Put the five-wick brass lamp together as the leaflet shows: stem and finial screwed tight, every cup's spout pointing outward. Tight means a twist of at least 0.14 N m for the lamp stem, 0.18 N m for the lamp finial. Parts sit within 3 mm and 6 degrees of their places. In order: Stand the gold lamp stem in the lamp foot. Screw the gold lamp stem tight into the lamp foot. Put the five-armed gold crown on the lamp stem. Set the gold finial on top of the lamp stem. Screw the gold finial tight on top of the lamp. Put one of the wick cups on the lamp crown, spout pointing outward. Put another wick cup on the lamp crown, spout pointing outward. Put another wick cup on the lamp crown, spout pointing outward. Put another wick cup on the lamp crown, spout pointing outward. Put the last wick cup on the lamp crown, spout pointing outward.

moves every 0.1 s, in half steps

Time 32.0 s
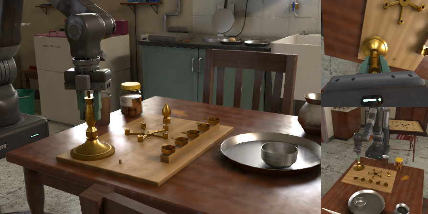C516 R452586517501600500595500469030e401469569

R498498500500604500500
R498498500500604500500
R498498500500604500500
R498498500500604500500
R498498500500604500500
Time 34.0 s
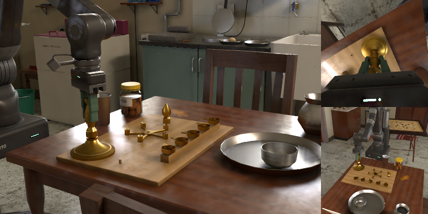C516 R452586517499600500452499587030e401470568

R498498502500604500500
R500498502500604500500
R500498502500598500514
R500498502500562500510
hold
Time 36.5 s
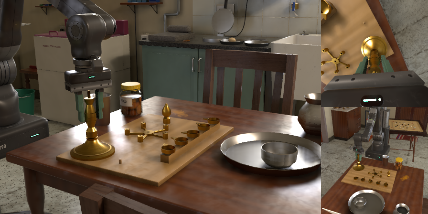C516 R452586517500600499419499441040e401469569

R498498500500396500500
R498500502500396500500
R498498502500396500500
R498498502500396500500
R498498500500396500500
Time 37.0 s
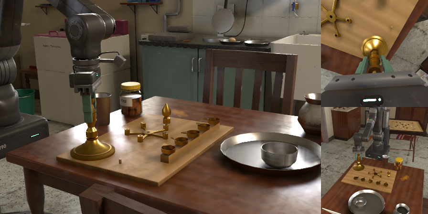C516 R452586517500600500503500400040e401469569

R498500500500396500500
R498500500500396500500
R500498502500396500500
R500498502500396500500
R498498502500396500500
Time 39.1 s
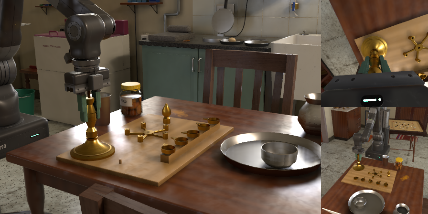C516 R452587517500600501573499568030e401469568

R498498500500588500500
R498498500500602500500
R498498500500604500500
R498498500500604500500
R498498500500604500500
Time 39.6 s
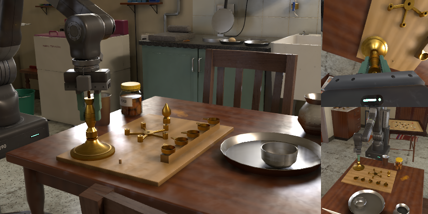C516 R452587517501600500598499479030e401469568

R498498500500604500500
R498498500500604500500
R498498500500604500500
R498498500500604500500
R498498500500604500500
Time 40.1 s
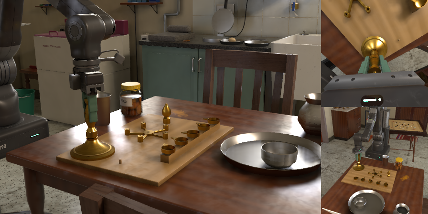C516 R452587517500600499538499407030e401469569

R498498500500604500500
R498498500500606500500
R498498500500606500500
R498498500500604500500
R498498500500604500500
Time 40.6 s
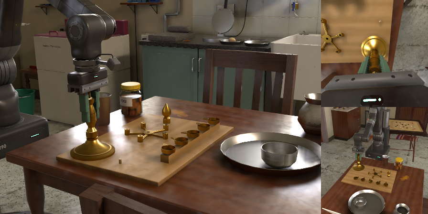C516 R452587517500600499444499417030e402470569

R498498502500604498500
R498498502500604498500
R498498502500604500500
R498498502500604500500
R498498502500604500500
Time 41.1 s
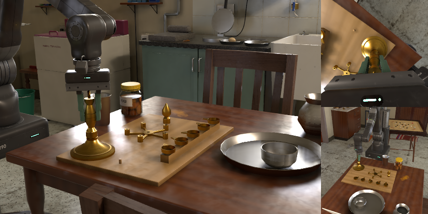C516 R452587517499600500400499499030e402470568

R498498502500604500500
R498498502500604500500
R498498502500604500500
R498498502500604500500
R498498502500604500500
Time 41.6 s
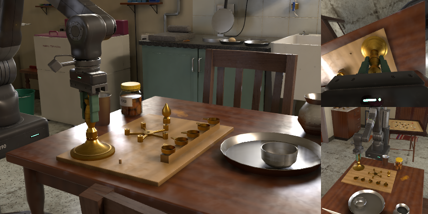C516 R452587517499600500443499582030e402470568

R498498502500604500500
R498498502500606500500
R500498502500606500500
R500498502500596500515
R500498502500560500509
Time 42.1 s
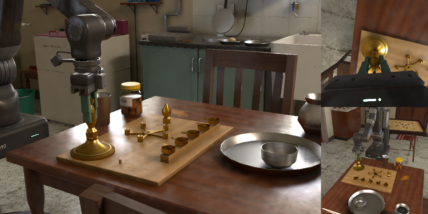C516 R452587517500600501530499595030e402470568

R498498500500522500500
hold
hold
hold
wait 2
R500498502500462500500
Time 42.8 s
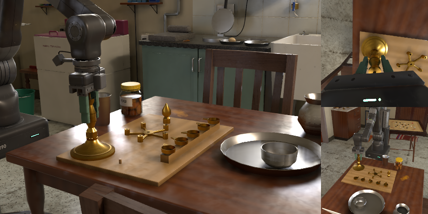C516 R452587517499600501531499595039e402470568

R500498502500422500500
R498498502500406500500
R498500500500406498500
R498500500500406498500
R498498500500404500500
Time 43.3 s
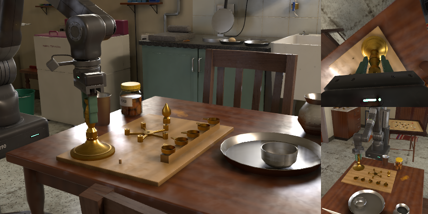C516 R452587517500600500448499585039e402470568

R498498502500404500500
R498498502500406500500
R498498502500406500500
R500498500500406500500
R500498500500406500500
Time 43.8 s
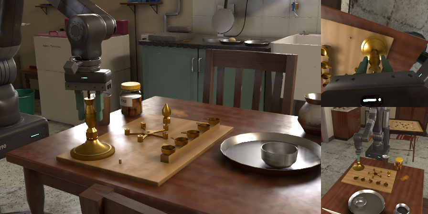C516 R452587517499600500402499522039e402470568

R498500500500412500500
R498498502500444500500
R498498502500480500500
hold
R498500500500500500461
hold
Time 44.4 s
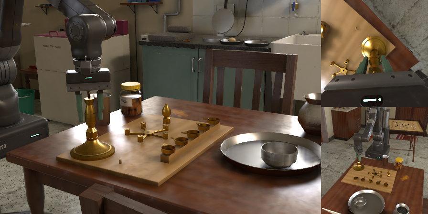C516 R452587517499600500402499479039e402470568

hold
hold
hold
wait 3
R498498502500546500500
R498498502500592500500
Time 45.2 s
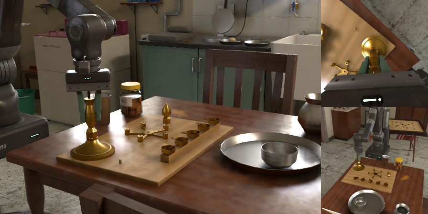C516 R452587517499600500401499483030e402470568

R498500502500608500500
R498500502500608500500
R498500502498610500500
R498500502498602500500
R498500502500564500500
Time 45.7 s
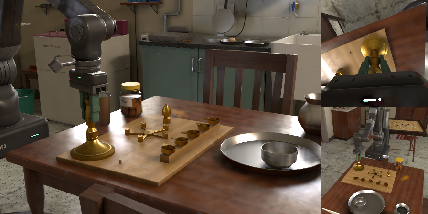C516 R452587517499600500439499580030e402470568

R498500502500524500500
hold
hold
R498500502500524500500
R498500502500550500500
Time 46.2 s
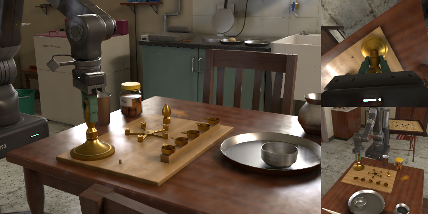C516 R452587517499600500454499589030e402470568

R498500502500560500500
R498500502500560500500
R500500502500560500500
R500500502500560500500
R498500502500562500500
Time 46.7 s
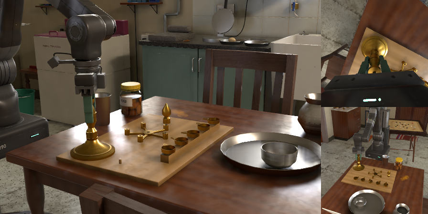C516 R452587517499600500507500600030e402470568

R498500502500558500500
R498500502502536500500
hold
hold
R498500500500504500523
hold
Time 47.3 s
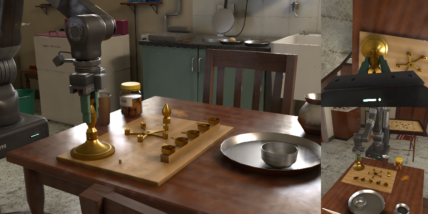C516 R452587517500600500533500594030e402470568

hold
hold
hold
hold
hold
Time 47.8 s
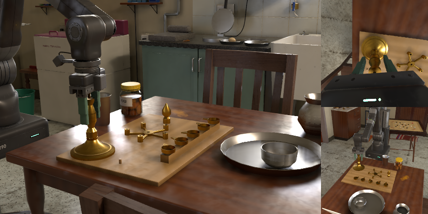C516 R452587517500600501535500594053e402470568

hold
R500484500
R500464500500498500500
R500434502500488500497
R504408502500476500500
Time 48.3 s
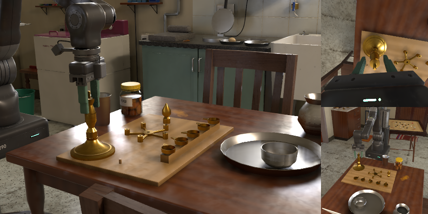C516 R452577517500600500529500596053e398468570

R516392503500450500500
R534394503500426500500
R563418513500414500500
R588448522500412500500
R596498538500410502500
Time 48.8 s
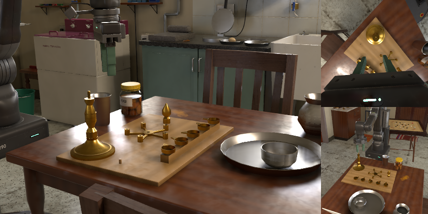C516 R468556520500600500459500591050e398467574

R589540552500410500500
R574568562500412500500
R558578565500412498500
R544588566502412498500
R534592567502412500500
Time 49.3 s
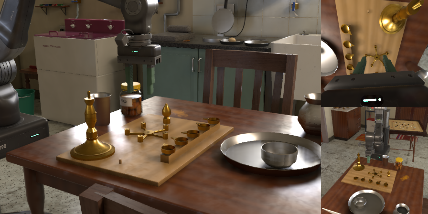C516 R485576536499600500405499531050e413473577

R524594564500414500500
R515592559500420498500
R508582543500440498500
R502568528500460500500
R499548514500480500500
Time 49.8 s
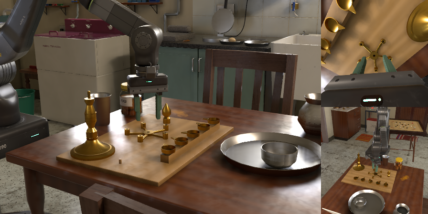C516 R489598548499600499403499475050e424480580

R499528506502492498500
R498512500
hold
hold
R498498500
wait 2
R500508500
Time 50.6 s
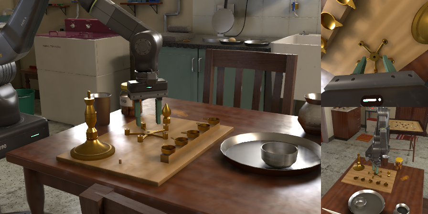C516 R489601549500600500404500474050e426482580

R500520500
R500530500
R498530500
R498524500
R498516500
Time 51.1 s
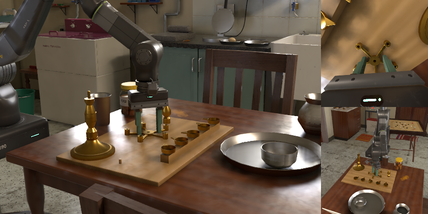C516 R489609549500600500404500474050e430485579

R498508500
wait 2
R498498500500500500460
R500498500500500500460
R500498500500500500460
R498498500
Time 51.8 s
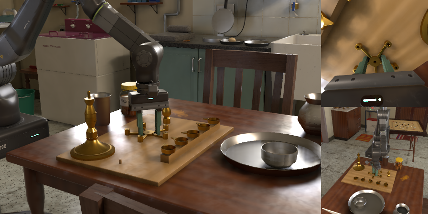C516 R489609549500600500404500474036e430485579

R498498500500500500464
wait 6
R498486500
R498472500
R498448500
R496426498500502500500
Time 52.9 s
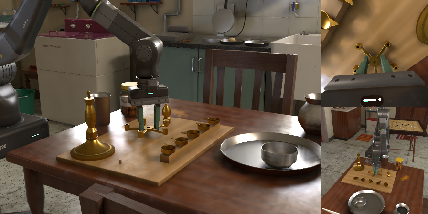C516 R489606549500600500404500474036e428483580

R487406489500506500500
R474396476500508500500
R459396463500508500500
R448402454500510500500
R439412447500512500500
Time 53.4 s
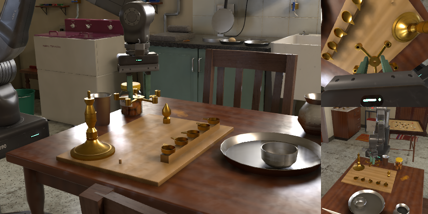C516 R481578542500600500402500480036e411472580

R432422440500510500500
R428432434500510500500
R424442432500510502500
R422454431498510502500
R424470432498510500500
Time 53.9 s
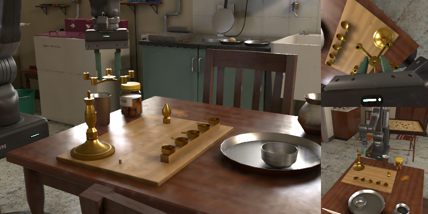C516 R462561524500600500401500490036e395465577

R435494443500508500500
R452516458
R476524478
R492520495
R498510502
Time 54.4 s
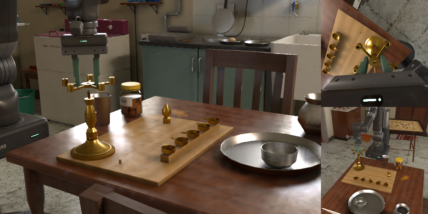C516 R452564515500600500400500493036e392465574

R498502502
R498498502500502500500
hold
hold
R498498500
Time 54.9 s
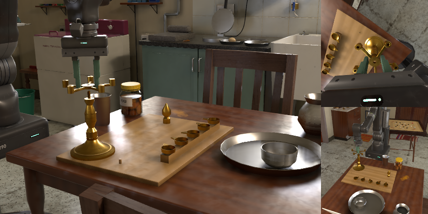C516 R452565515500600500400500494036e393465574

R498502500
R500506502
R500508502
R498508502
R496508500
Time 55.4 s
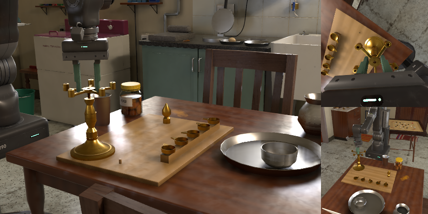C516 R452567515500600500400500494036e394465573

R498508502
R498508502
R498508502
R498506500
R498506500
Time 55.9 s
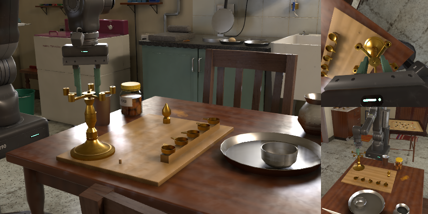C516 R452570515500600500400500494036e395466572

R498508502
R498508502
hold
R498500500
hold
hold
R498498500
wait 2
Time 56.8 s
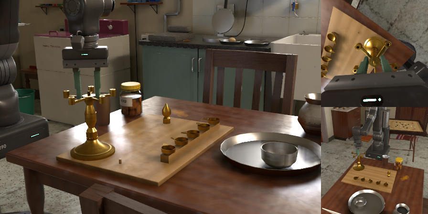C516 R452572515500600500400500494036e395466572

hold
R498498502500500500516
hold
hold
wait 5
R498486500
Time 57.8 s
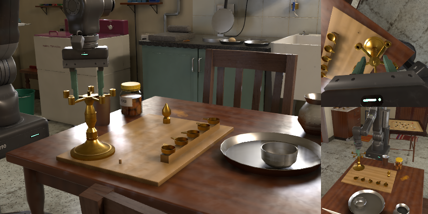C516 R452572515500600500400500494052e395466572

R502472504500496500500
R514456521500484500500
R530448542500466500500
R546460562500444500500
R557482575500424500500
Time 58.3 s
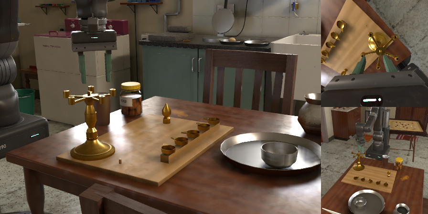C516 R458562523500600500405500470052e393464577

R563496581500416500500
R561504581500414500500
R561508579500414500500
R561512579500414498500
R559516579502414498500
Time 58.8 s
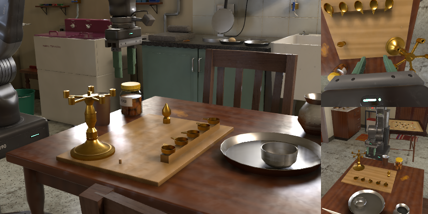C516 R476563544500600499456499410052e400466583

R559522579502416500500
R559526577500416500500
R557530575500414500500
R555534574502414500500
R554540572502416500500
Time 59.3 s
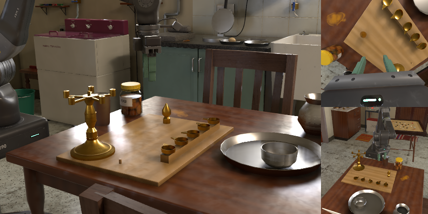C516 R492571565499600500534500406052e413471590

R550550566502418498500
R543558556500422498500
R530560540500440498500
R516558525500460498500
R505542512502480500500
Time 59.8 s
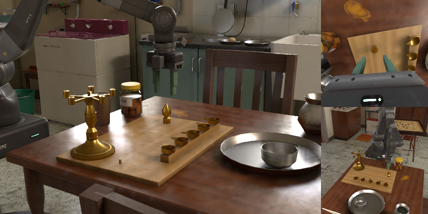C516 R502585577500600500580500440052e425479595

R500526504
R498512498500500498500
hold
hold
hold
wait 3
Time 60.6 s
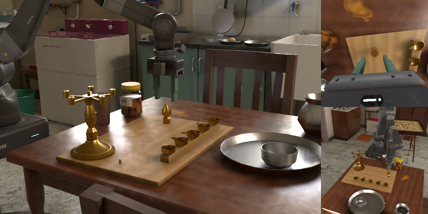C516 R503590578500600500583500445052e427481595

R498498498
hold
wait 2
R500508500
R500522500
R500542500
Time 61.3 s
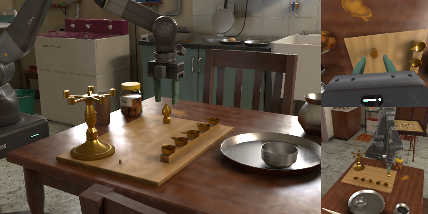C516 R503594578500600500583500445052e428482595

R498554498
R498552498
R498540500
R496526500
R496516500
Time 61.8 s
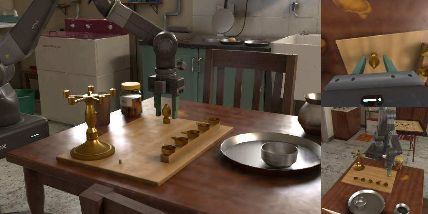C516 R503605578500600500583500445052e433487595

R498508498
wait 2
R498496500500500500460
R498498500500500500460
R498498500500500500460
hold
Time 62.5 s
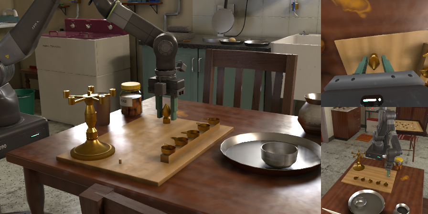C516 R503606578500600500583500445031e434487595

R498498500500500500469
hold
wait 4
R498486500
R498470500
R498446498
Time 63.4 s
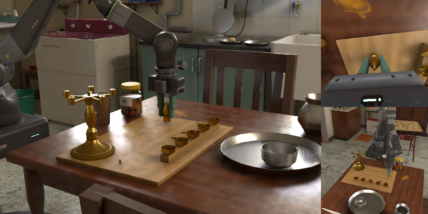C516 R503603578500600500583500445029e433486595

R496426496500498500500
R485408485500486500500
R471400470500472500500
R457406450500460500500
R446418434500452500500
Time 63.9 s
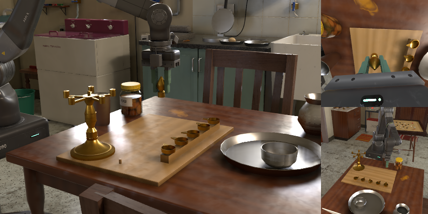C516 R498581572500600500592500462029e420476592

R437432425500450500500
R433440422500448500500
R431446420500448500500
R429450418500448502500
R428456416498448502500
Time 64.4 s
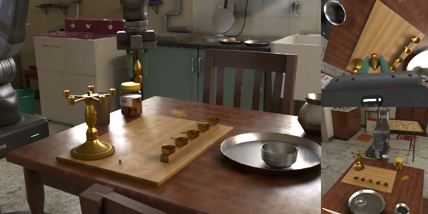C516 R480565551500600501600500509029e403467585

R428460414498448500500
R426464414500448500500
R426470412500448500500
R428480414498450500500
R431488420498454500500
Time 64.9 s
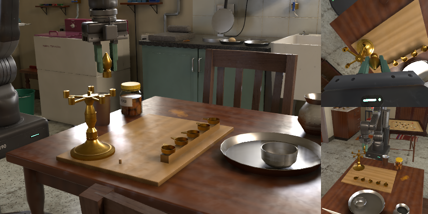C516 R461557528500600501584499554029e392464579

R442504435498464502500
R458518452500476502500
R478522474500488500500
R493520493
R498512500
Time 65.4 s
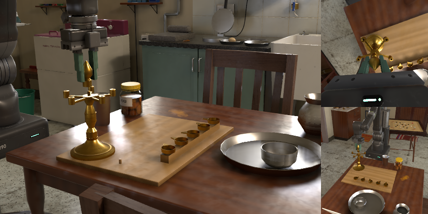C516 R452561517500600501572500570029e391464575

hold
hold
hold
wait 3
R500498504
hold
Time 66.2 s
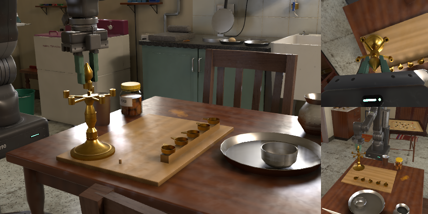C516 R452561517500600500572500569029e391464575

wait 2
R498498500
R498502500
R498506500
R498508502
R498506502
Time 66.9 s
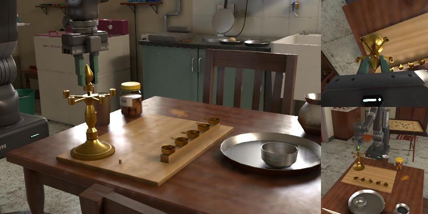C516 R452563517500600500572500569029e391464575

R498506502
R498506500
R498508500
hold
R498502502
